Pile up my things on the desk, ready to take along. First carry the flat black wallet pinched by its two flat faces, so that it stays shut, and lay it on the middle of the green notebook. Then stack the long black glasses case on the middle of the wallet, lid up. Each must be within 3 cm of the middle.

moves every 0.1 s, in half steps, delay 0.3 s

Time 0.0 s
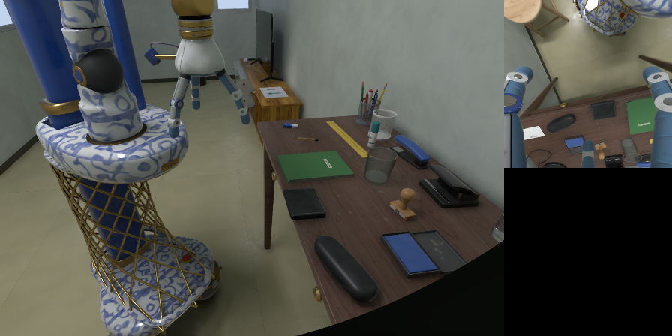C533 R475556383500600499560500580142t500418647i571541647m429541647e412461423

hold
R508504502501506498500t500506500i495497500m505497500
R520512505502514497500t500512500i490494500m510494500
R535520506500522496500t500511500i490494500m510494500
R547528506501530494500t500509499i491495499m509495499
R561534509503540490500t500506500i491495500m509495500
R574542512505550487500t500505500i490495500m510495500
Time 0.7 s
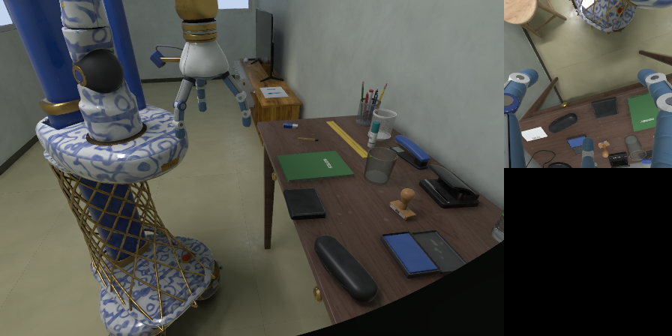C533 R479559384502600500567498574126t500429647i562535647m438536647e415462421

R583548515508556486500t500506500i490494500m510494500
R588550515508558486500t500507500i490494500m510494500
R591552515510560487500t500508500i490494500m510494500
R591552515511560485500t500508500i490494500m510494500
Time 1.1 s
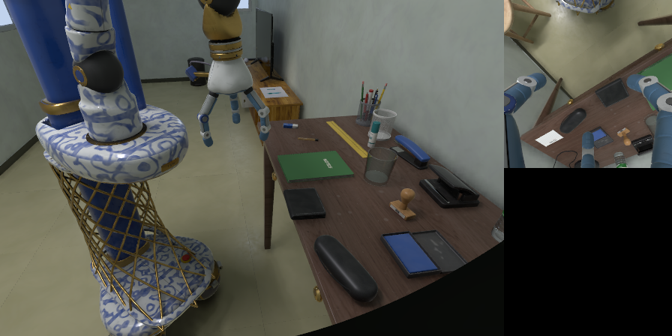C533 R495568386510599502588490546105t500436647i551530647m449530647e426465417

R591552515513560485500t500508500i490494500m510494500
R591552515515560486500t500508500i490494500m510494500
R591552515515558486500t500509500i489494500m511494500
R590552516518556485500t500510500i489494500m511494500
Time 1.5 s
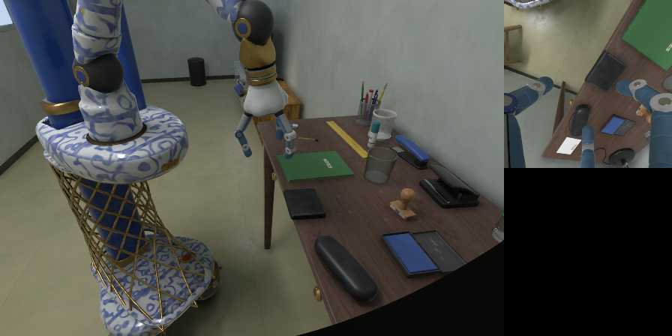C533 R515579389520598503598480502081t500446647i539523647m461523647e441471413

R585554516518554485500t500512500i489494500m511494500
R580556513519552488500t500512500i495497500m505497500
R575558513518548489500t500512500i495497500m505497500
R568558511516542488500t500512500
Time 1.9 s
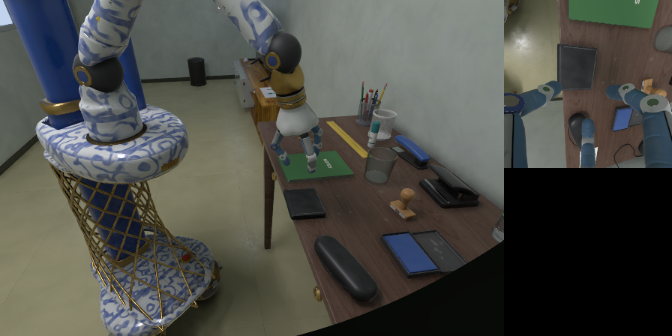C533 R535591393531595505587474458054t500458647i527516647m473516647e456481412

R555554508515534490500t500504499i492496498m508495498
R543548506513526494500t500512496i483490492m517490492
R532538504508520493500t500502499i499499499m501499499
R526528503506516494500t500502501i505503502m494503502
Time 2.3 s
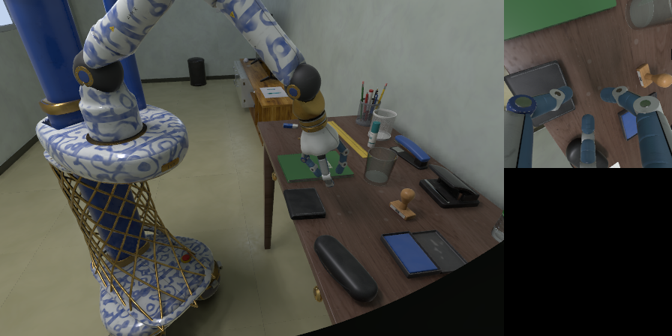C533 R550603395538592506568477430037t500471647i522513647m478513647e467493411

R515518502505510496500m490506504
Rt500499501
hold
hold
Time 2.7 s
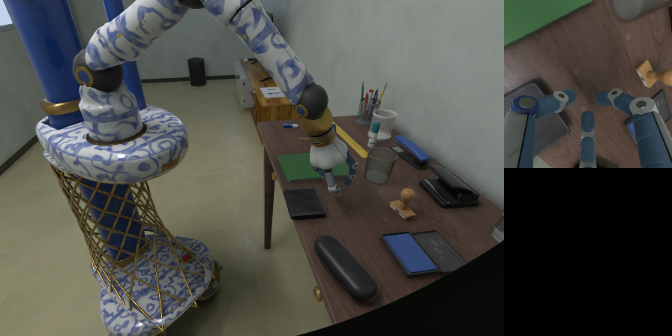C533 R556610396541591507558479421032t500474646i520512646m479512646e471500411

R500500500
R500510500i501500500
R500520500
R503532499
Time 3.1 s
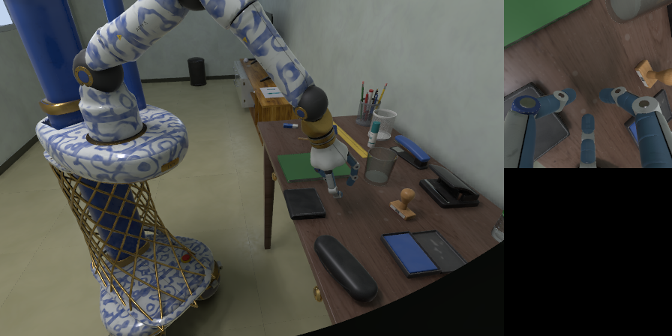C533 R556610396542591507558479421035t500474646i522513647m478513646e471500410

R500538500
R495536502
R490528501
R482516499
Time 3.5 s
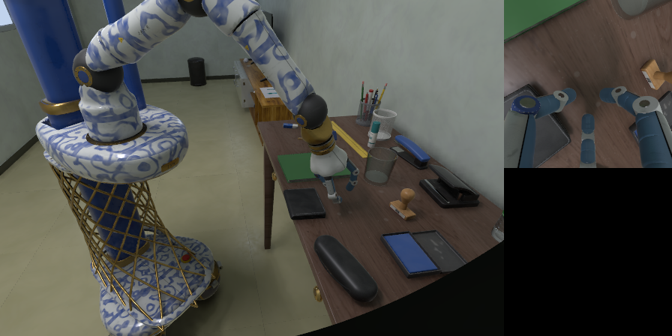C533 R556617396542591507558479421036t500474646i523513647m478513646e473504409

R473506499500498500500
R467500497
R467500497500496500500
R475500500
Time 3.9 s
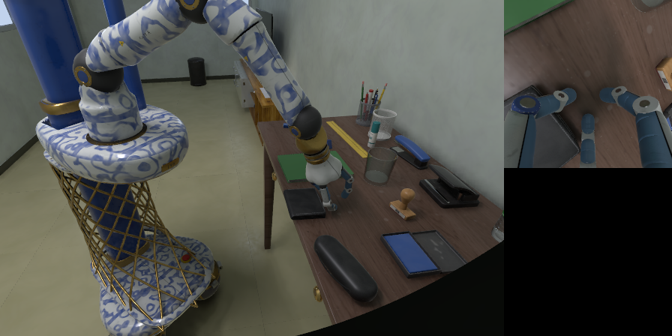C533 R552621396542591507558479422036t500474646i523513647m478513646e473504406

R482500499
hold
R497500501
hold
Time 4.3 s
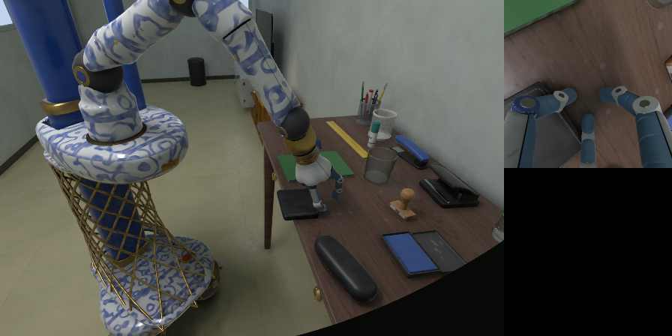C533 R546621396542590507560478423036t500474646i523513647m478513646e470501402

Rt500499501
R500498500500498500500t500496501i502502500m497501500
R503488499t500489501i507505500m492504500
R504474500t500483500i511507500m489506500
R504458500t500489500i509505500
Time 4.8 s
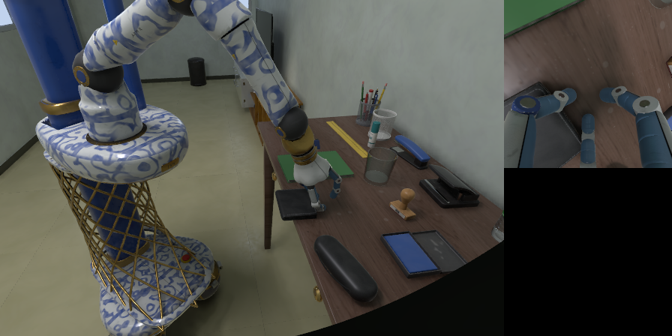C533 R546621396542591508560479423036t500474647i523513647m477513647e470501402

R500448500499496497500t500496499
R488450498494488490500
R471458495491480483500
R447474493486472476500
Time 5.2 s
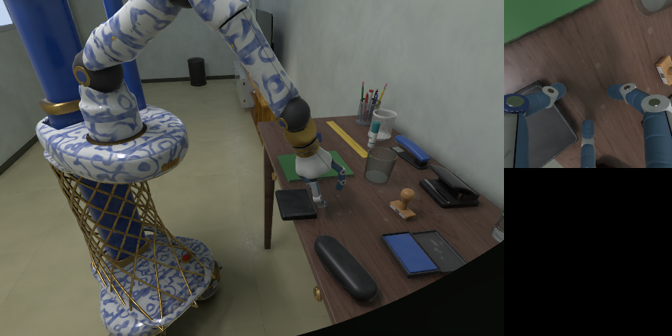C533 R547613396543590508561478424061t500460647i533519647m467519647e467496404

R429486492480464470500
R417492492476462466500
R411498491473462462500
R411502491472462461500
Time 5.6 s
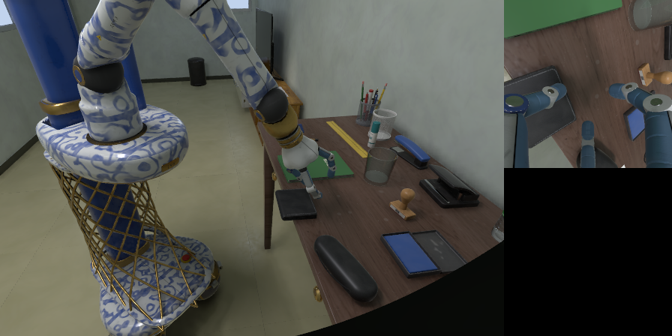C533 R536606395555583507569459441062t500461646i533519647m466519647e451491386

R414510490471464458500
R428526494472470456500e394616399
R445540496473476455500e407648413
R469554498476482454500e426670432
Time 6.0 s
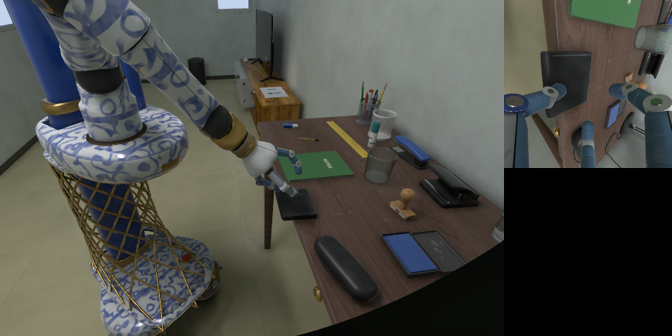C533 R517607392574567508566430473062t500460646i533519647m466519647e427503360

R486562501480488454500e439676454
R494556503485492462500
R497542505490496473500
R498524503494498485500
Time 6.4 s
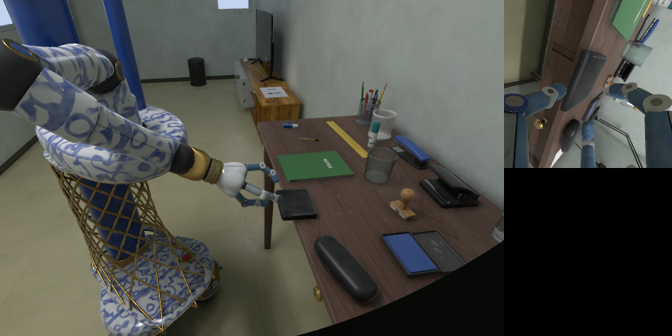C533 R510616391591540509541409497062t500460646i533519647m466519647e410535345

hold
hold
hold
R506500501
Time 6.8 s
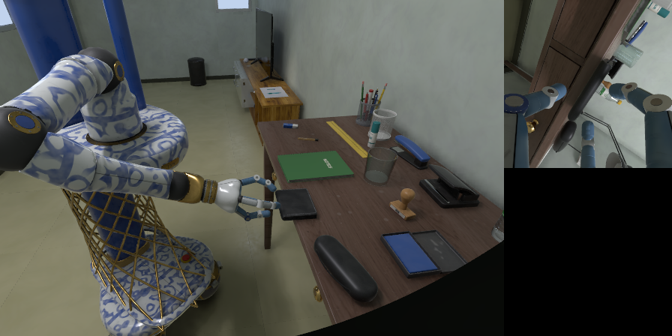C533 R510622392595529509528404503062t500460646i533519647m466519647e406550344

R515500502
R523500504
R528500504
R530500503
R530500503
